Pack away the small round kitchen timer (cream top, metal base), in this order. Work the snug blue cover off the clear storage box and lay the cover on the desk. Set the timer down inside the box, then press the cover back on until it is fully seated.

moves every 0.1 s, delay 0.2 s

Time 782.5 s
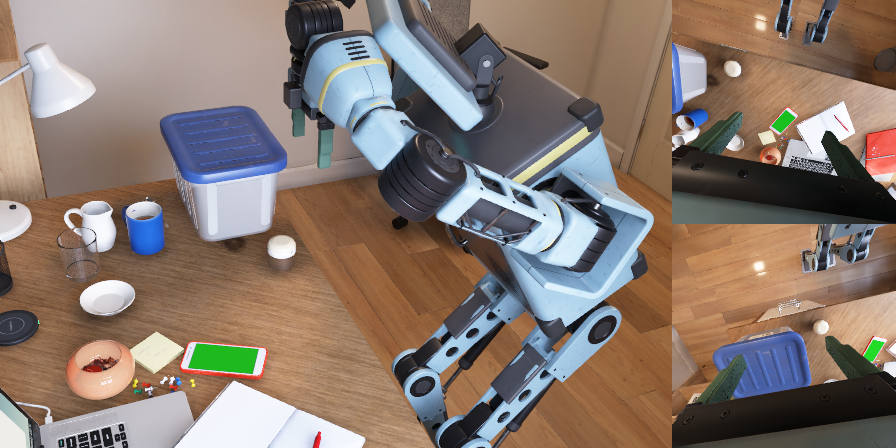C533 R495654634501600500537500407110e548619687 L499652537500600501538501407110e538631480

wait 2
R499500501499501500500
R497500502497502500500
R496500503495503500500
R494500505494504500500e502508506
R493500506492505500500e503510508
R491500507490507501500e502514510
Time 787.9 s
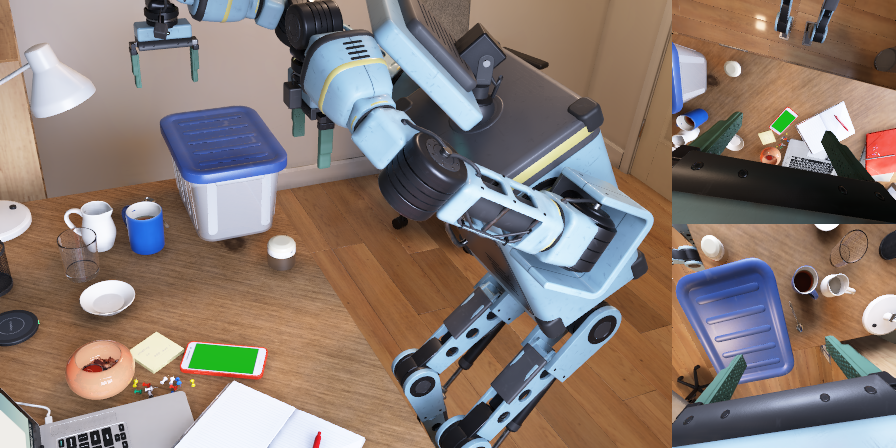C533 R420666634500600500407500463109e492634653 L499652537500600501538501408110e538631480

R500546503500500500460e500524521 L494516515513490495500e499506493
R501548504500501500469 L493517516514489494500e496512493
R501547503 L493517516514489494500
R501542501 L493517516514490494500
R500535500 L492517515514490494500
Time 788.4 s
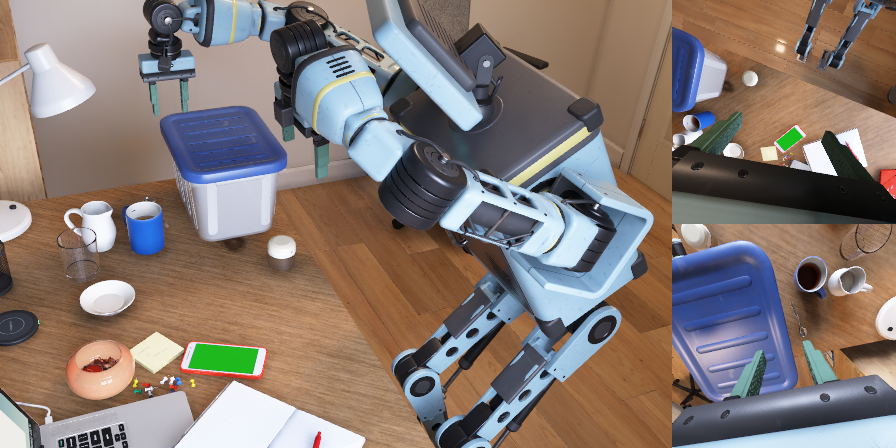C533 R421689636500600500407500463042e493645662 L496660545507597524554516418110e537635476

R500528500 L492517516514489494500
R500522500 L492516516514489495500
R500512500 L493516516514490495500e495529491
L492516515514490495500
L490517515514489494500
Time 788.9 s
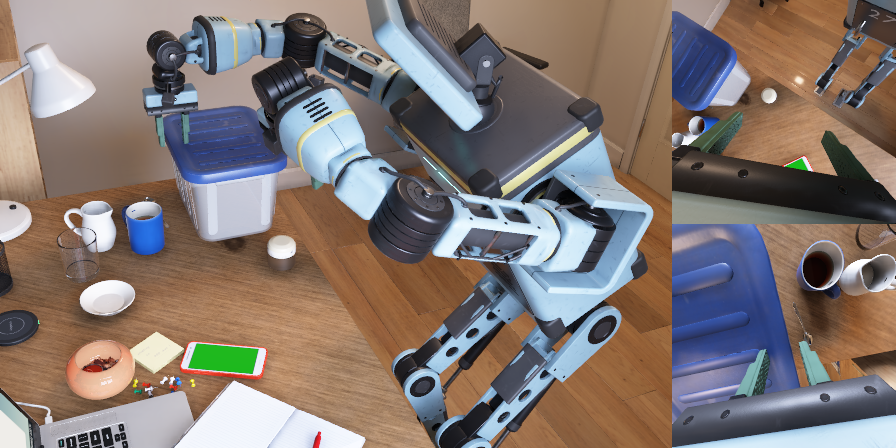C533 R421704636500600500407500463042e493650665 L492669553510586549571528436110e534649472

L490516516514489494500
L491515516514490494500
L491515515514490494500
L490516515514489495500
L490516515514489495500
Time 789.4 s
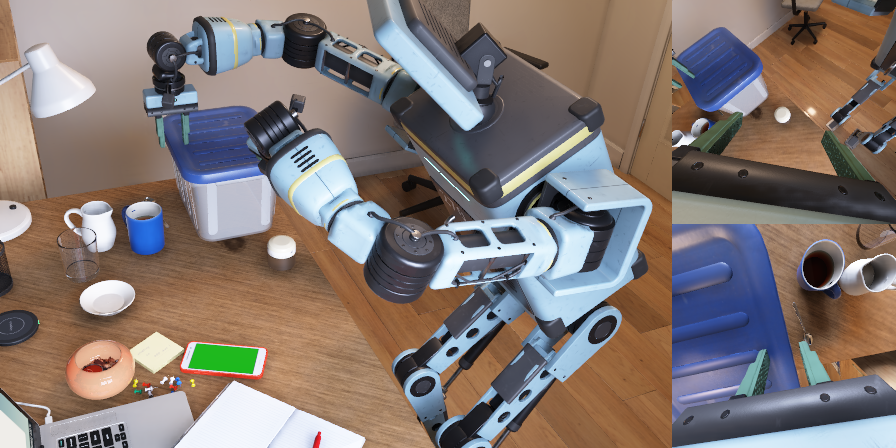C533 R421704636500600500407500463042e493650664 L487677561507569572585533459110e533663468

L490515515514489494500
L490515514514490494500
L490515514514490494500
L490515514514489494500
L489515514514489495500
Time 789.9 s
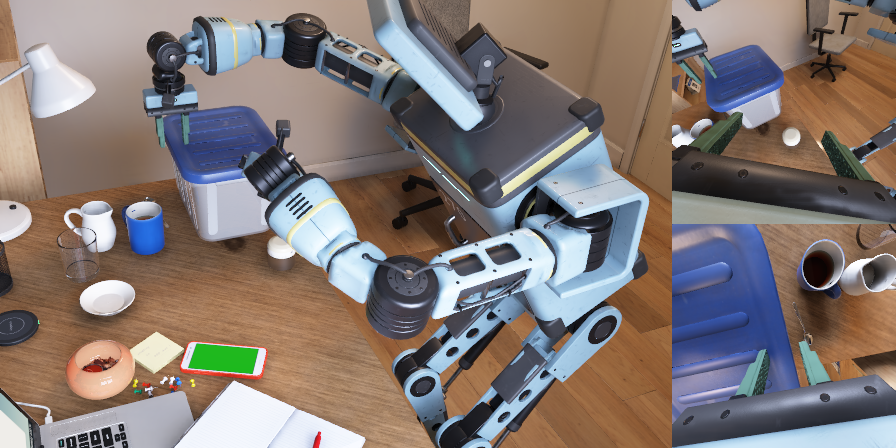C533 R421704636500600500407500463042e493650664 L482685569498548587594530486110e534679467

L489515513514489495500
L489515514514490494500
L489515513514490494500
L489515513514489494500
L490514513514489494500
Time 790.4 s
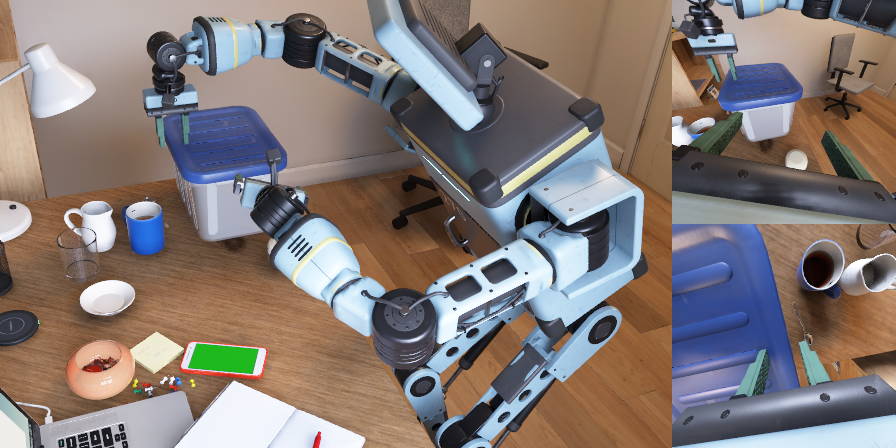C533 R421704636500600500407500463042e493650664 L476694576484525595597520511110e537695469

L489514513514489495500
L489514511513490495500
L491512509511492496500
L493509507508494497500
L496505503504496498500
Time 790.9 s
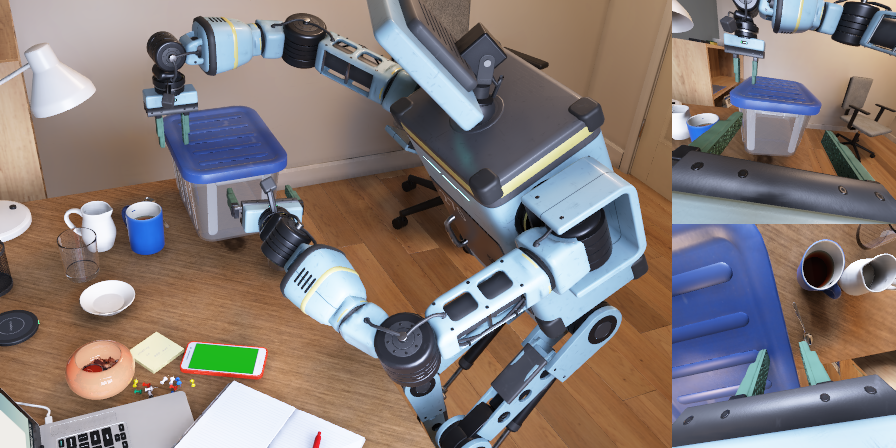C533 R421704636500600500407500463042e493650664 L471701583467504594594504533110e541710475

L498502501
hold
hold
hold
hold
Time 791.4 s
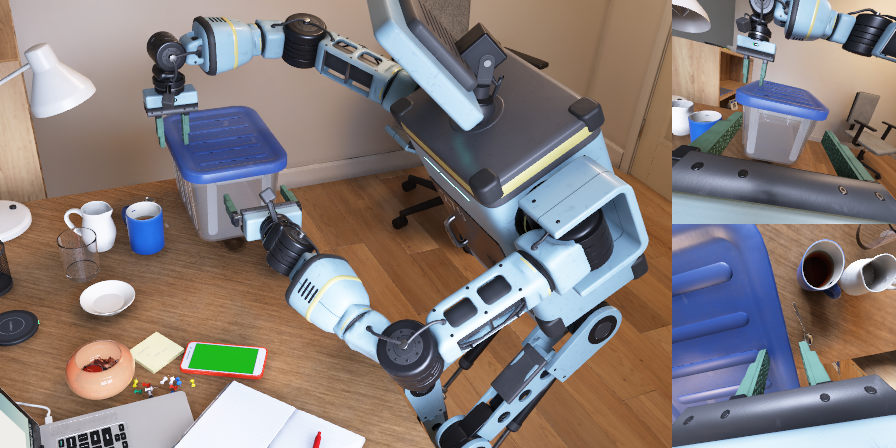C533 R421704636500600500407500463042e493650664 L470703584462500593593500538110e542712477

R500506500500500500460 L497503507
R500505500500500500460 L494507514
R499502500499500500463 L491511521
R499500500 L489513524
R499499500 L489513525
L490512524
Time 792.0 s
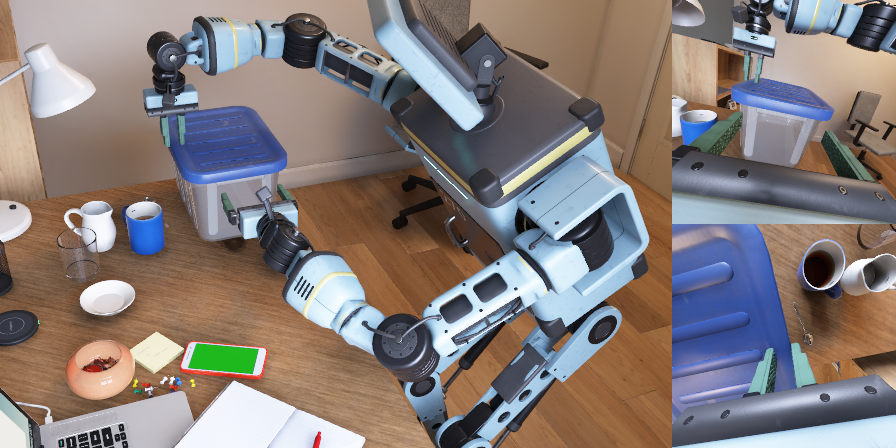C533 R421704636501600500407501463022e493650664 L467707592463500593593500537110e540715486

L492510518
L494507513
L497504507
hold
hold
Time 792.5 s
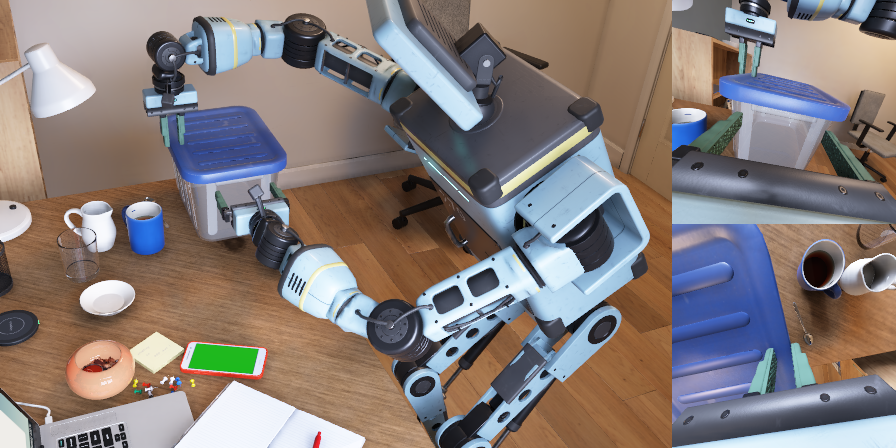C533 R421704636501600500407500463022e493650664 L463712601463500593593500537110e540717498

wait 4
R500498500
hold
hold
hold
L497500507500499500500
L495500514500498500500
L495499516
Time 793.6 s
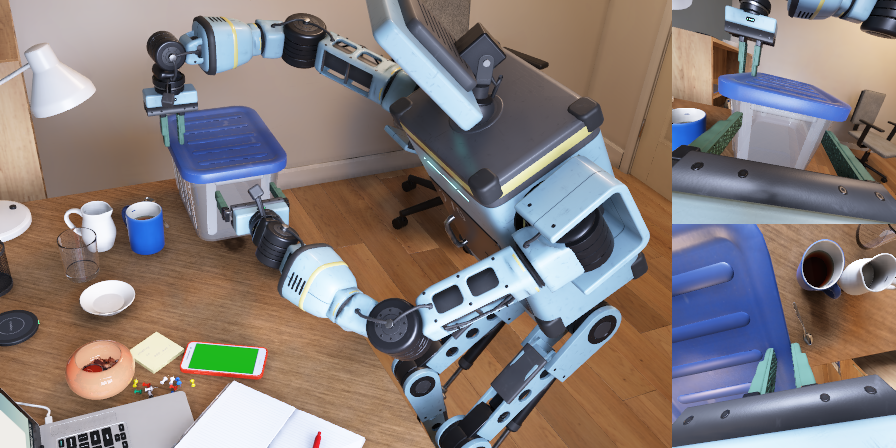C533 R421704636500600500407500463022e493650665 L462712602462500592592500538110e540717499

L496500511
L496500508
L496500508
L496500508
L497500507
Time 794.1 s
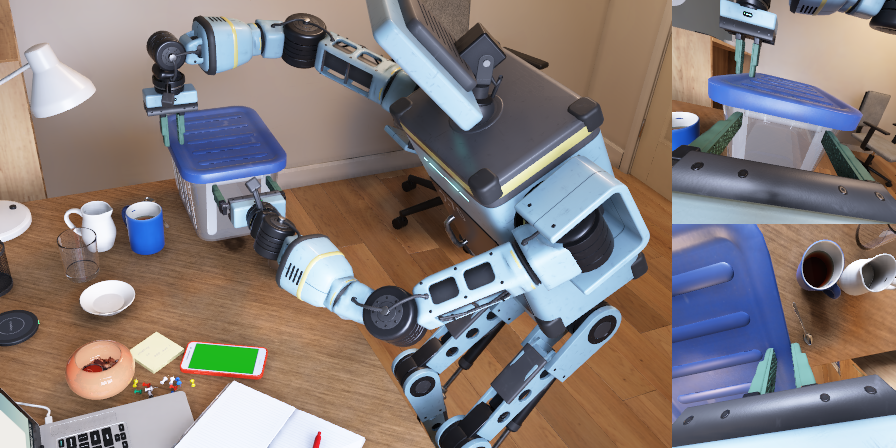C533 R421704636500600500407500463022e493650665 L460712608461500592592500539110e539715506

hold
L500500502
hold
hold
L501500500500500500460
L501500500500500500460
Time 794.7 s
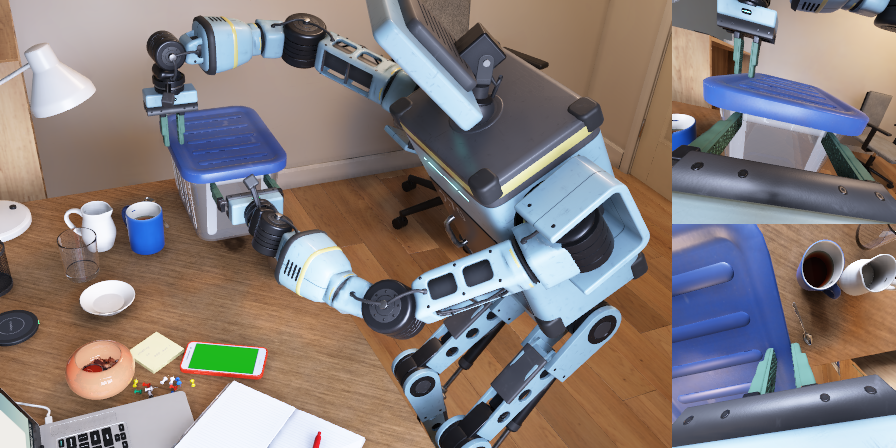C533 R421704636500600500407500463022e493650665 L459712610461500592592500539110e538715509

L501500500500500500490
L500500500500500500490
L500500500500501500490
L500502501
L500503501
R501496499500500502500 L500503501500500500500
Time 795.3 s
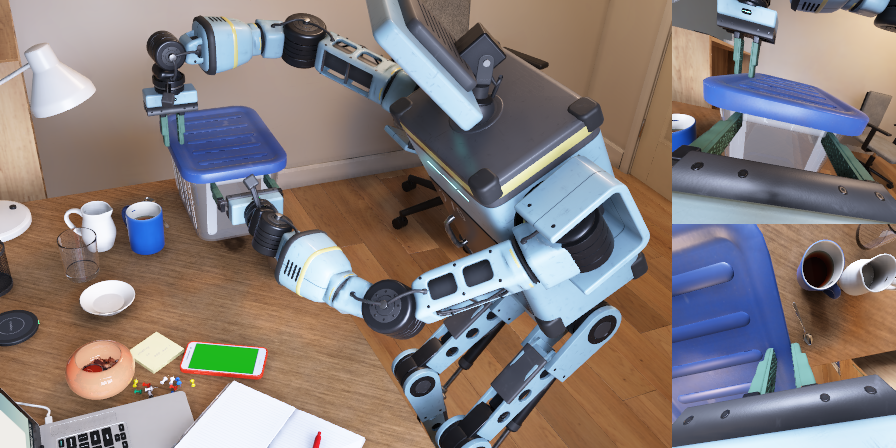C533 R421704636500600500407500463022e493650665 L459712610461500592592500539109e538715509

R501494499499500503500
R501492500498500504500 L500504501
R501491500498500504500
R501490500498500504500
R501490500498500504500 L500504501
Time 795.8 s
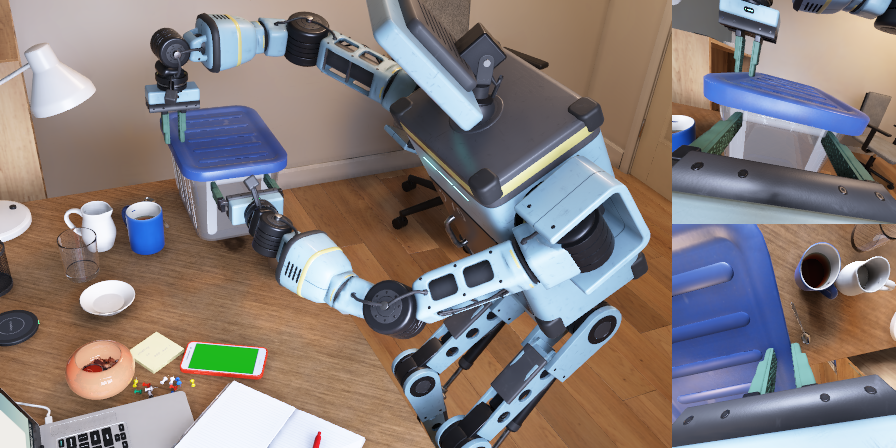C533 R421701636495600498407495463022e495649668 L459712610461499592592500539109e539716509

R502488500498500505500e506503510
R502486501497500506500
R503486501497501506500
R504487502497501506500
R503492501
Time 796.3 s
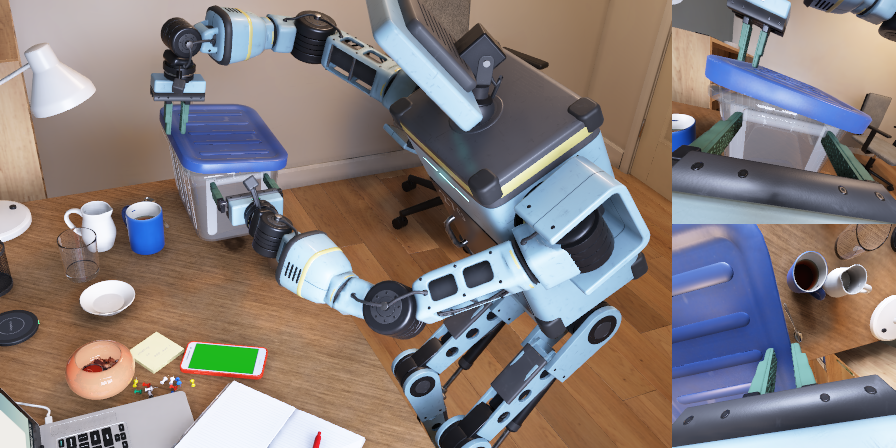C533 R422695636485599494408484464022e499650674 L459712610460499592592500540109e539716509

hold
R500500500
hold
R500499500
R503494502
R506488503
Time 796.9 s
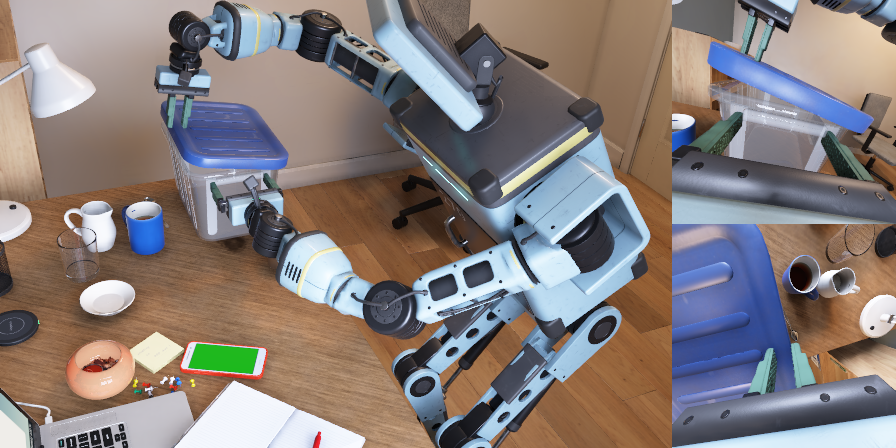C533 R423693636482598493409481464022e501650675 L459712610460499592592500540109e539716509

R505484502e500499500
R502483500501500498500e497501496 L500503501499501500510
R502485496
R505487491 L501503498
R512492479501499499500 L506500487499500500500
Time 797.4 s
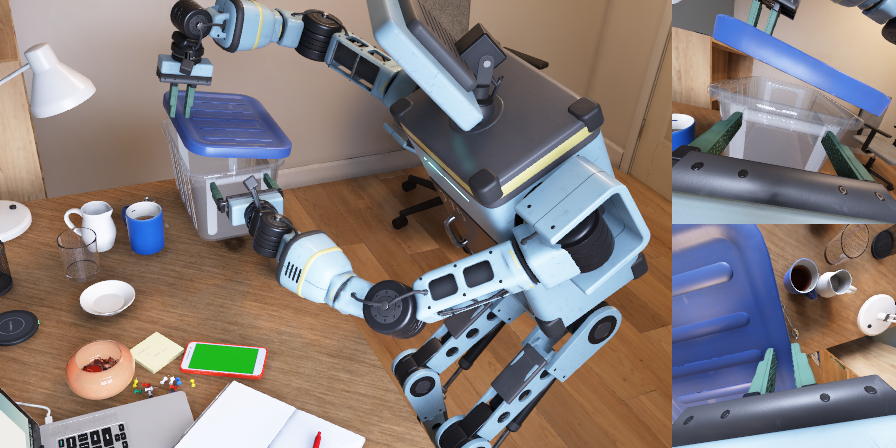C533 R425685636483598493408482464022e500650675 L459713610461499592592500539110e539716510

R518497468501498498500 L513499473
R521501462501498498500 L521497462e505502447
R522501461500498498500 L528496458e509499440
R523501461500498498500 L532494457e513496440
R523501461501498498500 L534493457e516494443
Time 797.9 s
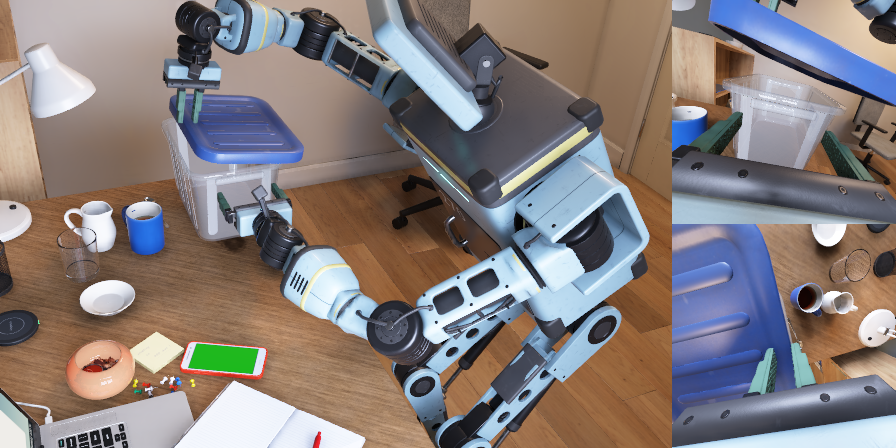C533 R433684620485599494409484462022e499648672 L467712596460500592592500540110e541716489

R522502461501498498500 L534493457e520493447
R522502461500497499500 L533494458e524494451
R522502461500498499500 L533492458500501500500e527495455
R522502461501498498500 L533493458e532497458
R522501461501498498500 L532492457501501500500e537499462
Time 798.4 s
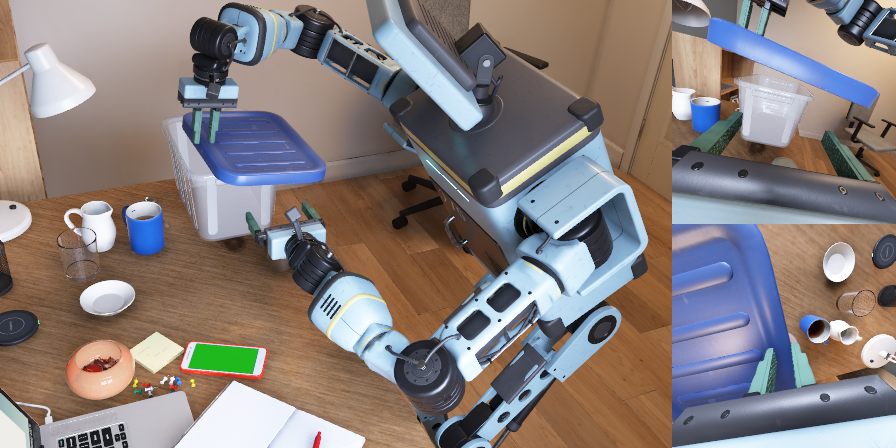C533 R445685599487599494410485458022e495645665 L485708573461501592592500539110e552712460

R522501461501498498500 L532492457e541502465
R522502461500498498500 L533493458e545504469
R522502461500497499500 L533493458500501501500e548504472
R522503461 L533492457
R522505462501498498500e492492469 L532493457
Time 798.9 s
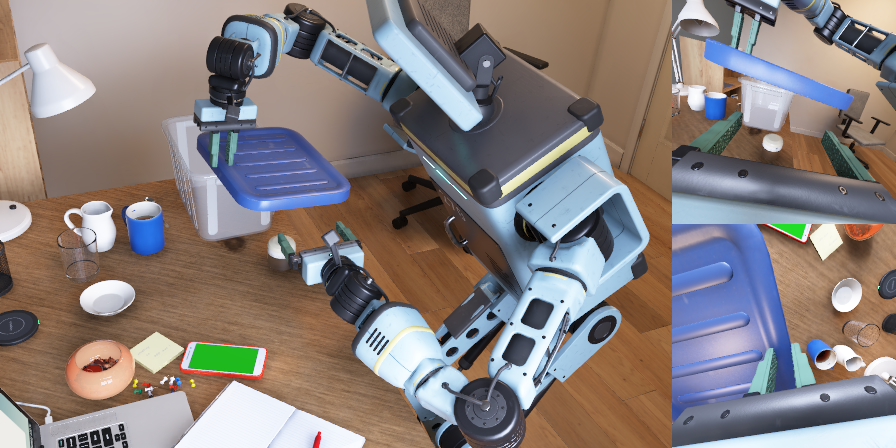C533 R456686577489599494412488455022e490640653 L502705550461500592592500539110e574712441

R521509462501498498500e493493469 L532493457
R521514462501498498500e493496469 L532493457
R522521462501498498500 L532493457501501500500
R522527462 L532493457
R522534463500498499500 L532494456
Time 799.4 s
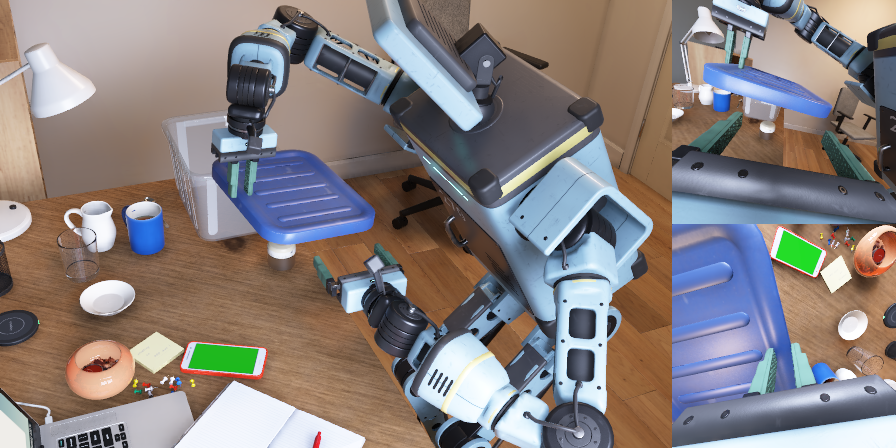C533 R468693557491600496413490452022e485638635 L520701526462500592592500538110e603709431

R521537464501497498500 L533493456
R521538465 L532493456e548456491
R520537466501498498500e497514463 L532493457
R518536470e499513466 L530493460
R516534474500499498500 L527494465500501500500
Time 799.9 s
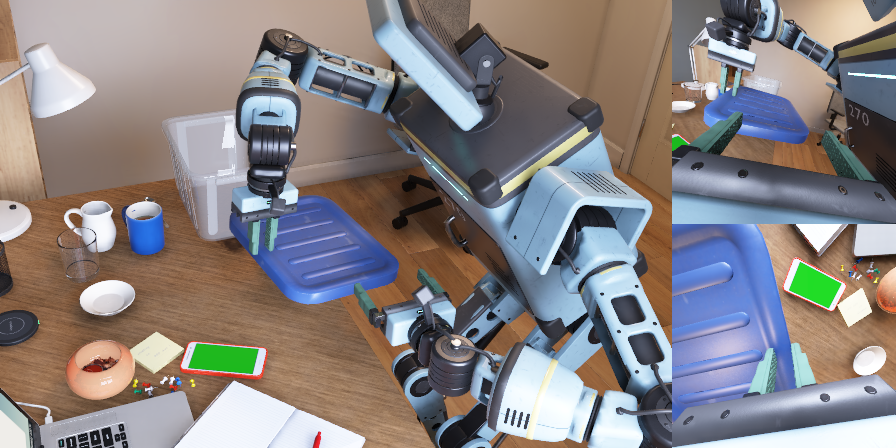C533 R479713537493600497414493449022e482645615 L537698503462501593593500538110e629688426

R512538479501499498500 L522494469e503427501
R507546486502499498500 L518494472e503451506
R504548492501499497500 L513495479501500502500e503471505
R502543497501500497500 L507498490
R499534499501500497500
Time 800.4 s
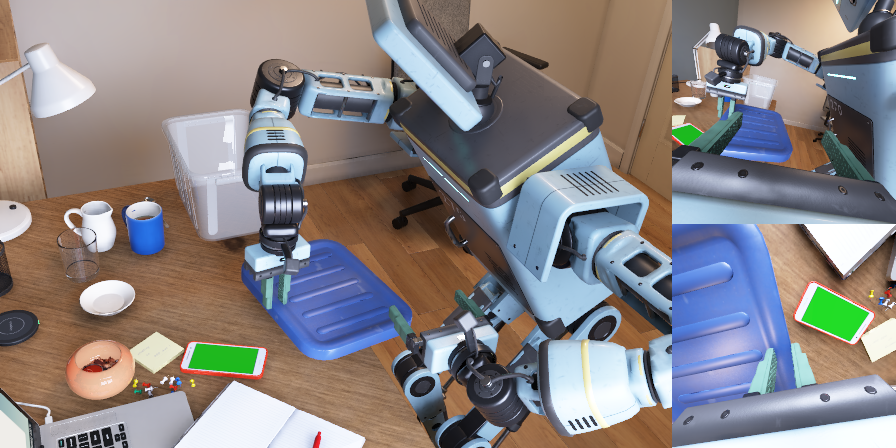C533 R485735527497600498415496447022e481657602 L548695488463501593593500537110e634655426

R500527500502500497500
R500516500
R500506500501500499500
R500501500
hold
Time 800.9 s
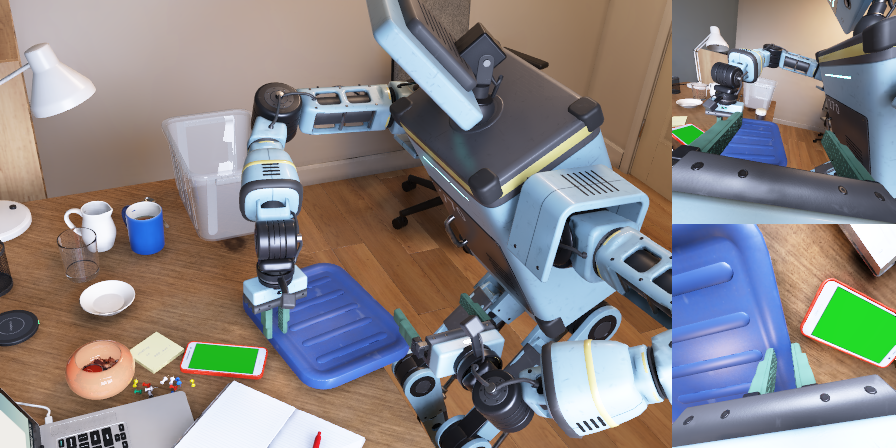C533 R485748527500600500415500448022e481665599 L549695487463500593593500537110e634654426

hold
hold
hold
R500500501
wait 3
R501499500
R501499500500500500520
R500499500
hold
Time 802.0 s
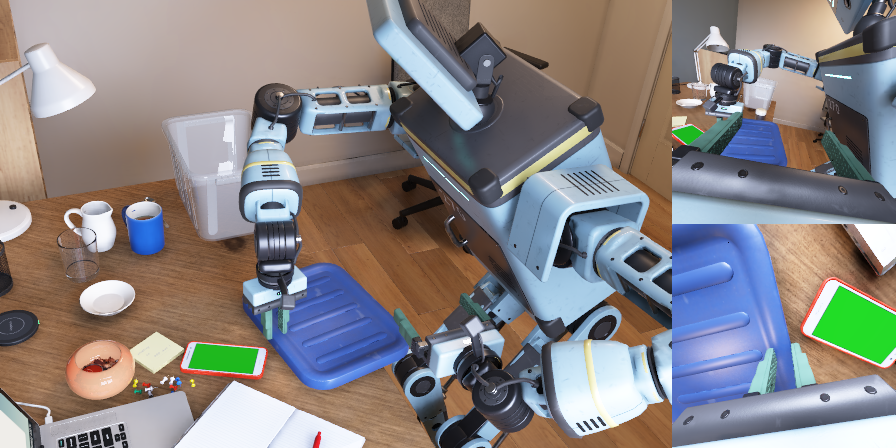C533 R485748527500600500415500447022e481665599 L549695487463500593593500537110e634654426

hold
R500498500
R500486500
R500473501500500500540
R500463508500501500540
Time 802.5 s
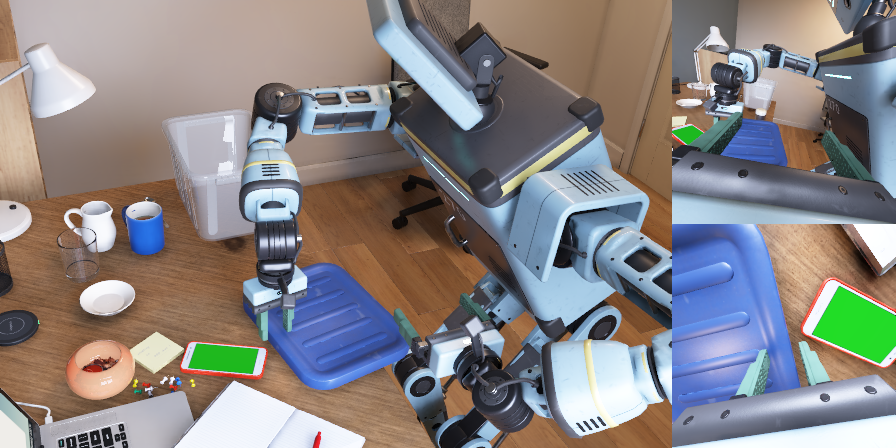C533 R485747527500600500415500447042e481664600 L549695487463500593593500537110e634654426

R500461517500501500538
R500473532500502500500e497478533
R499487545500504500500
R498496551500504500500
R498498552500504499500
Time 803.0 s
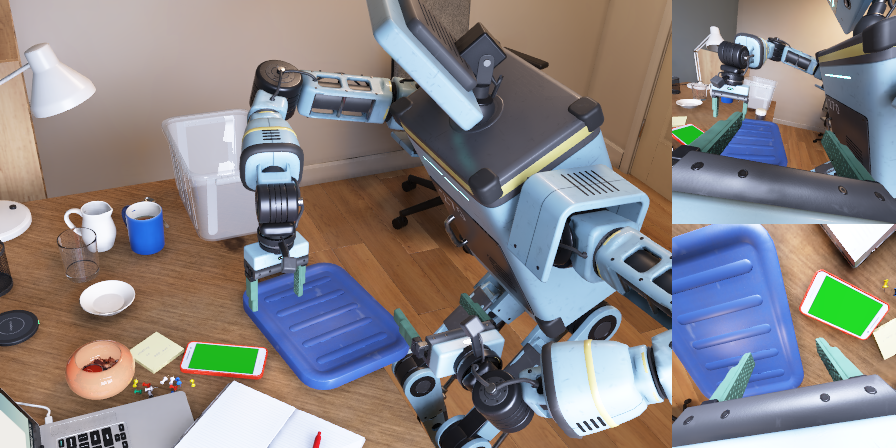C533 R485730537499600500414500450088e480653614 L549695487463500593593500537110e634654426

R499499551501504499500
R499499551501504500500e507495548
R499499551500504500500
R499499551500504500500 L500500500
R498498551501504500500
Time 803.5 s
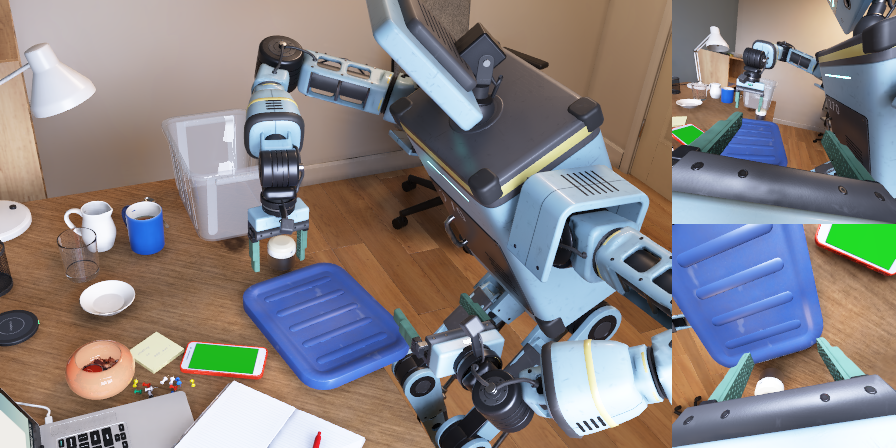C533 R484729565500600500410500456088e483652642 L549695487463500593593500537110e633654426

R499499548501504500500
R499500539e518503540
R499500529500502500500
R499500515
R500500505
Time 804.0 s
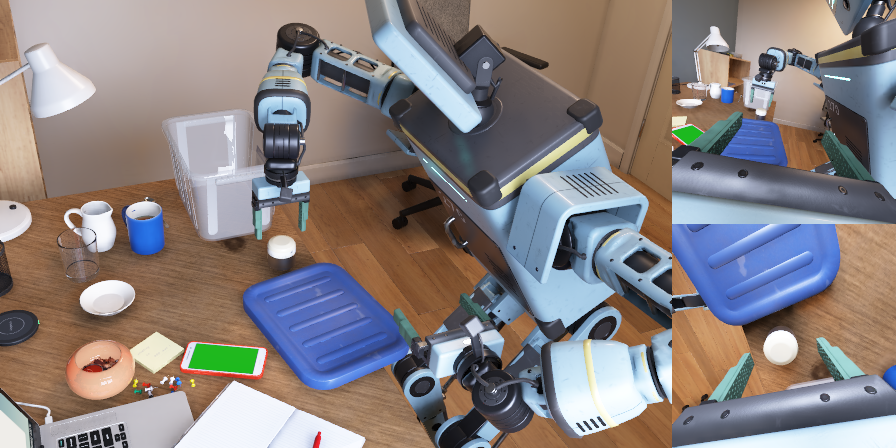C533 R484728589500600499408499462088e492654665 L549694488464500593593500536110e634654426

hold
hold
hold
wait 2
R499500500
hold
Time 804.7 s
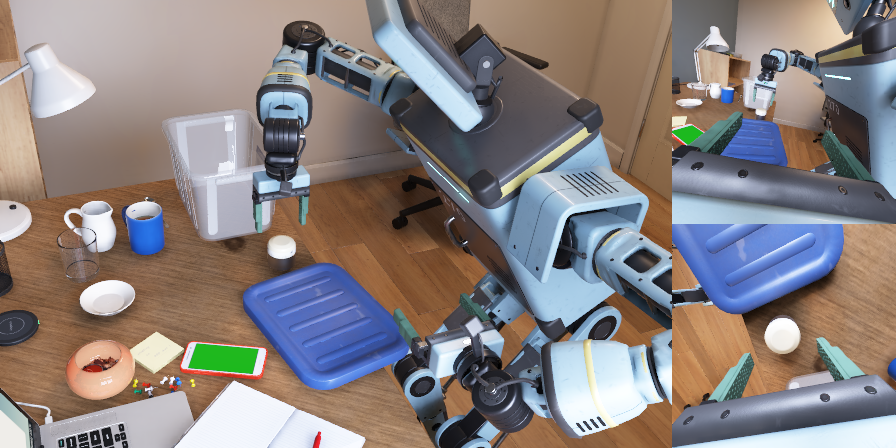C533 R484728591500600500407500463088e493655666 L549695487463500593593500537110e634654426

hold
hold
R501514499
R501529499
R501537499
R500536499e493512491
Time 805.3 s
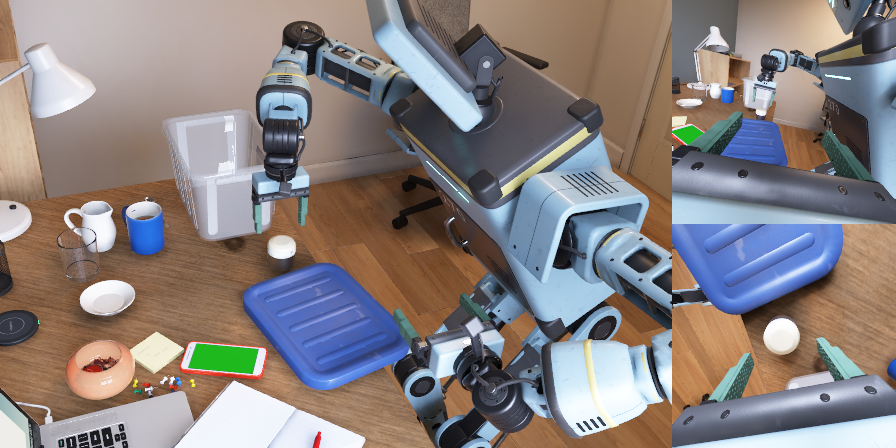C533 R484732591500600500407500463088e491657665 L549695487463500593593500537110e634654426

R500533500500500500500
R500527500
R500516500
R500505500
hold
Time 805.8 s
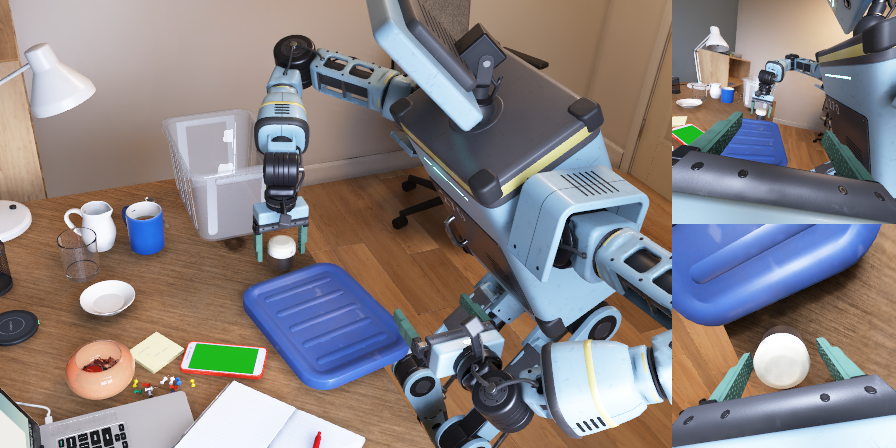C533 R484750591500600500407500463088e489663662 L549695487463500593593500537110e634654426

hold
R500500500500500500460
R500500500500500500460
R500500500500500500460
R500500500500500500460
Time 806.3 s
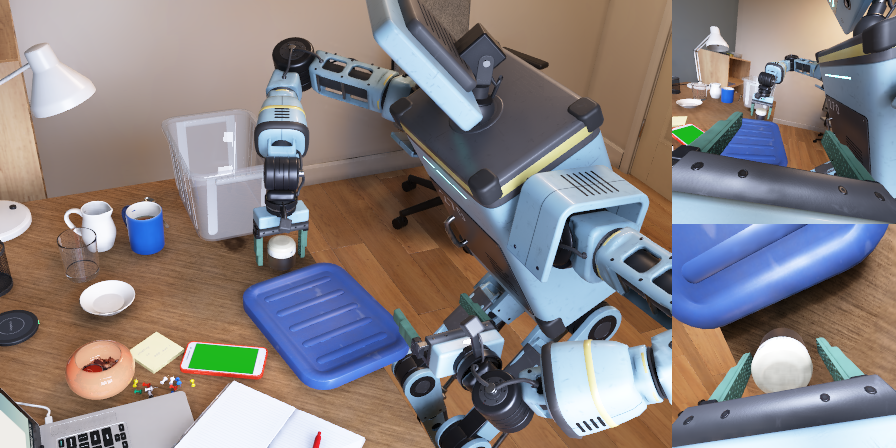C533 R484750591500600500407500463072e489663662 L549695487463500593593500537110e634654426

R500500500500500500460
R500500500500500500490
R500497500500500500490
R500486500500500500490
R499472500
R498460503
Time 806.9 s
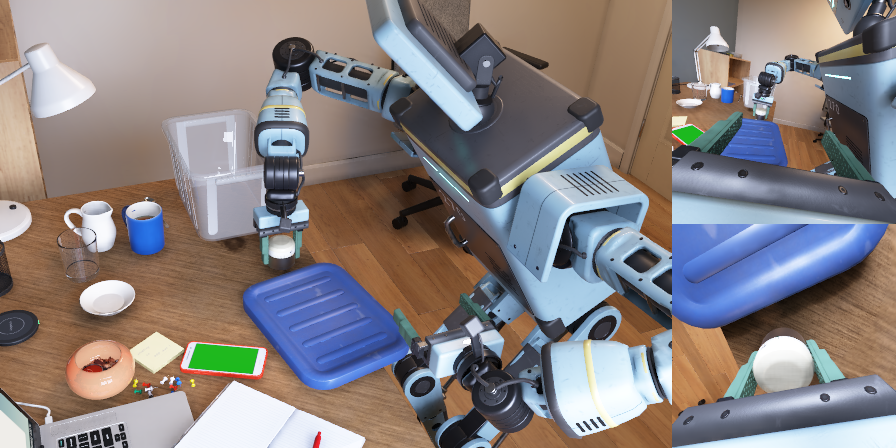C533 R484748591500600500407500463062e489662662 L549695487463500593593500537110e634654426

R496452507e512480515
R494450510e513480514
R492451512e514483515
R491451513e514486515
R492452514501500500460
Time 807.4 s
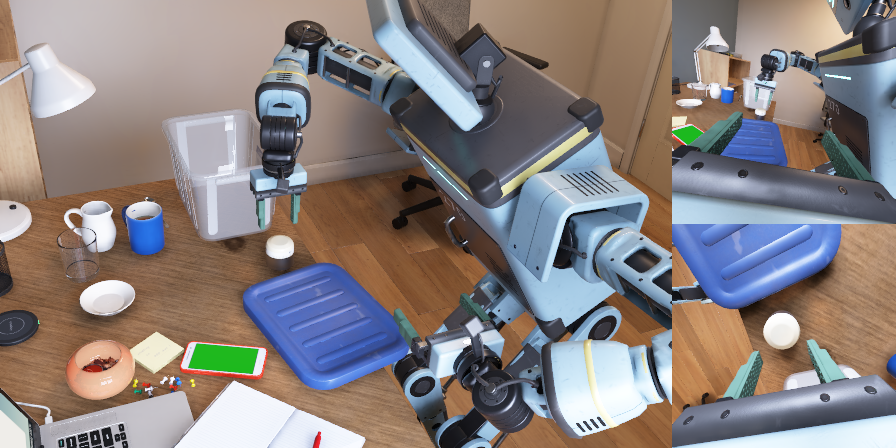C533 R481723595500600500407499463052e495653670 L549695487464500593593500536110e634654426

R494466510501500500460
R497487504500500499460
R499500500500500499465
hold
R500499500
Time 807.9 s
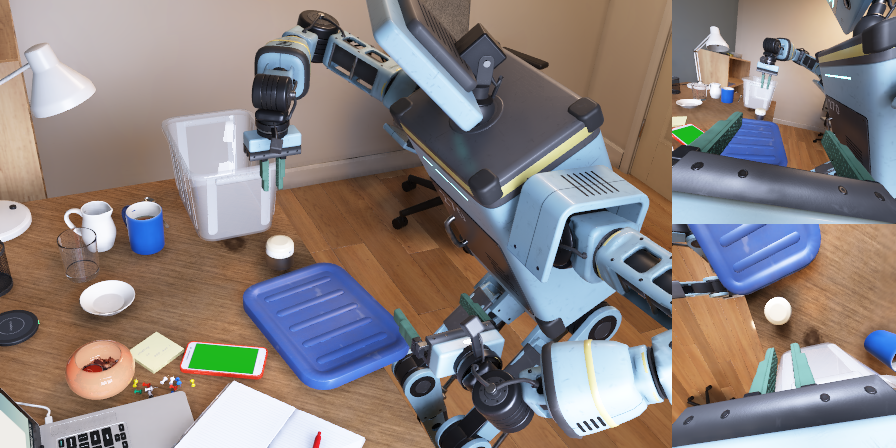C533 R479709599500600500407500463006e499650674 L549695487463500593593500537110e634654426

R500499500500500500540
R502508497500500500540
R505520492500500500540
R507531488500500500540
R508537485500500500540
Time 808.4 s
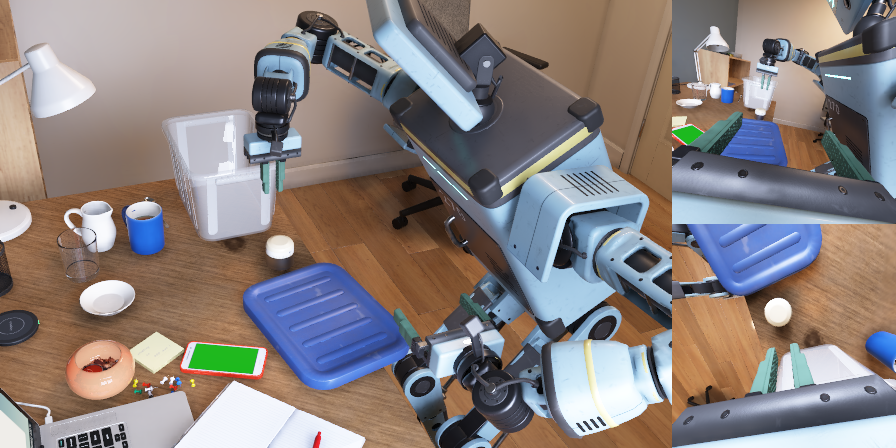C533 R480713597500600500407500463033e498651672 L549695487463500593593500537110e634654426

R508535485500500500540e487506483
R507528488
R504517493
hold
hold
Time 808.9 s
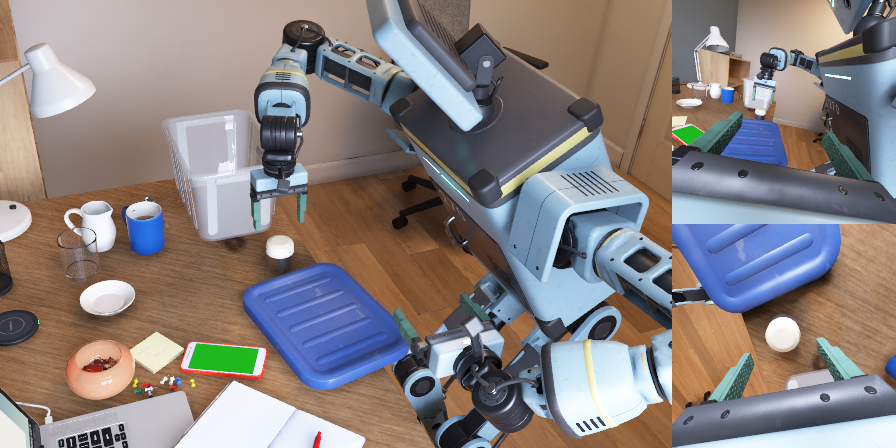C533 R483729591500600500407501463088e492655665 L549695487463500593593500537110e634654426

hold
hold
R500514500
R500528500
R500536500
R500536499e493513492
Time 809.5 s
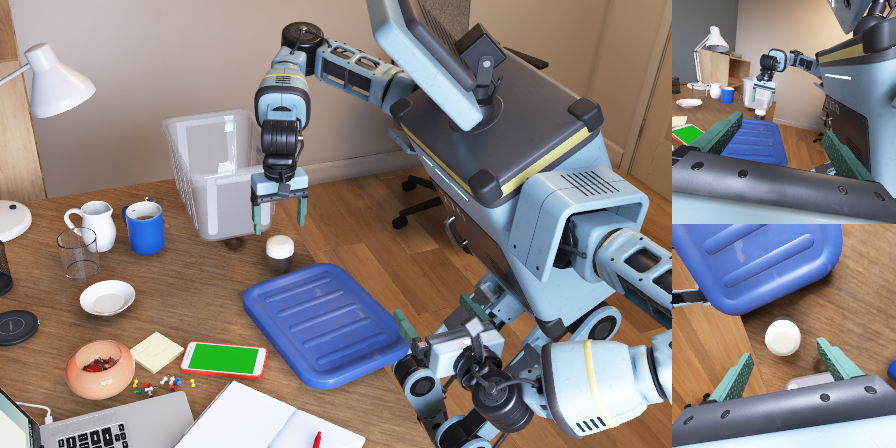C533 R483733591500600500407500463088e491657665 L549695487463500593593500537110e634654426

R500533500e494510491
R500527500
R500516500
R500505500
hold
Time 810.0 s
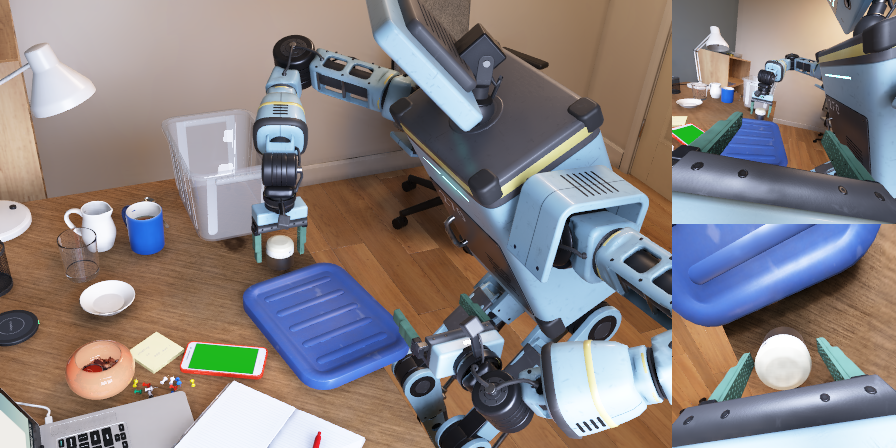C533 R484749591501600500407501463088e488663661 L549695487463500593593500537110e634654426

hold
hold
R500500500500500500460
R500500500500500500460
R500500500500500500460
R500500500500500500460
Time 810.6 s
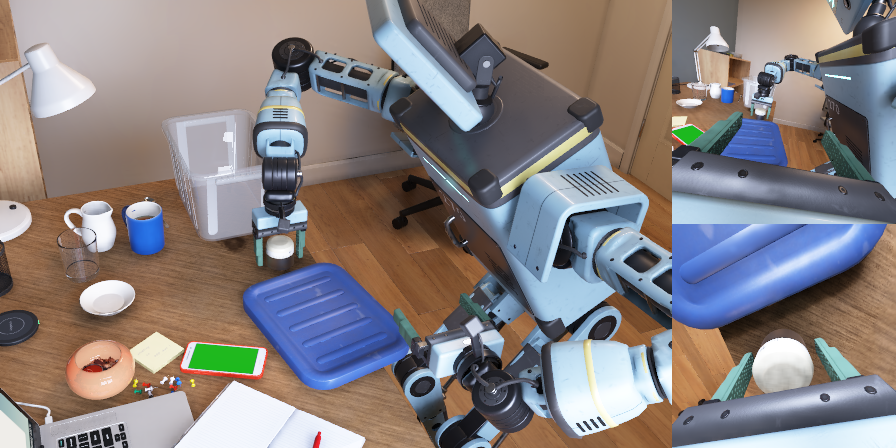C533 R484750591500600500407500463068e488663661 L549695487463500593593500537110e634654426

R500500500500500500490
R500500500500500500490
R500500500500500500490
hold
R500498500
R500488500
R500476500
R499470501
R498467503
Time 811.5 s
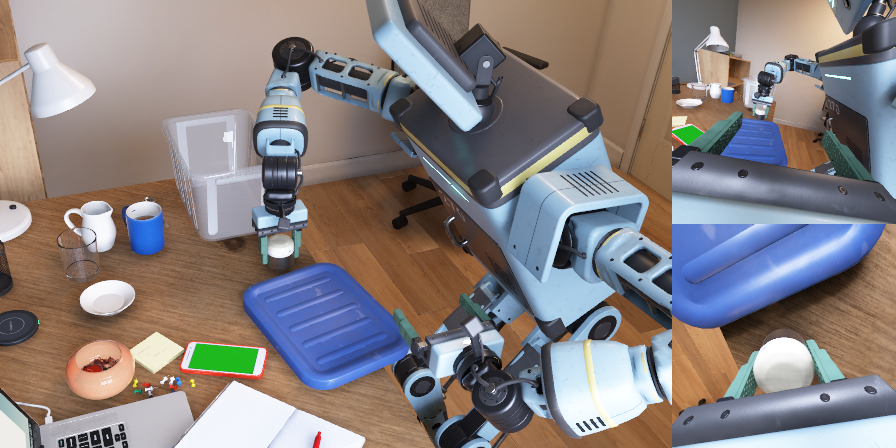C533 R483747591500600500407500463061e489661663 L549695487463500593593500537110e634654426

R496461507
R493455510e513482516
R492450512e514482515
R492448514e514485514
R491448514
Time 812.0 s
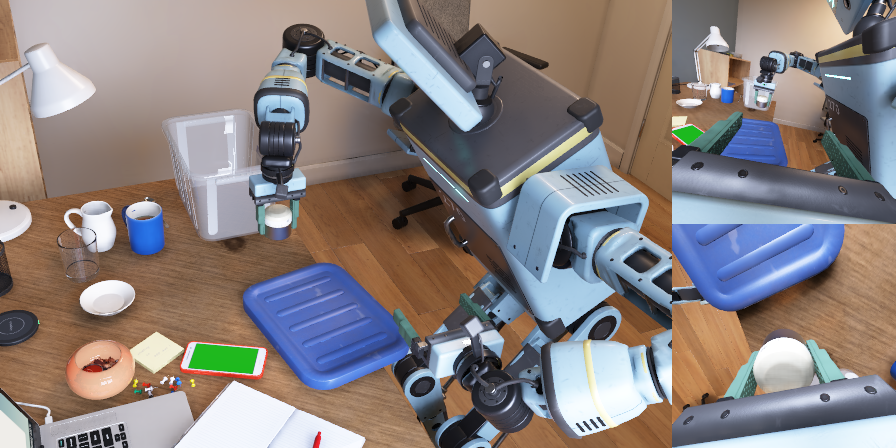C533 R481726594500600500407500463061e495654670 L549695487463500593593500537110e634654426

R490449515e511494512
R486453521e511499513
R481459528e512501514
R476472536e514503516
R472485542e515508518
